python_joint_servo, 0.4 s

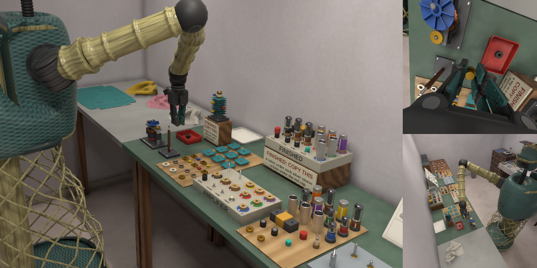R joints 122 36 40 122 99 52 -19, 614 -159 129, 0 0 -100, 100 0 0, 19. Torso joints 696. Base. Camera -321 -1737 819, 52 77 -38, 83 -55 2
arm.servo_j([2.127, 0.630, 0.692, 2.121, 1.729, 0.911, -0.332])
arm.gripper.move(0.019)
torso.move(0.696)
base.move(0.000, 0.000, 0.000)

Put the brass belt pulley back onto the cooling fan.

arm.servo_j([2.153, 0.534, 0.766, 2.241, 1.728, 0.906, -0.123])
arm.gripper.move(0.007)
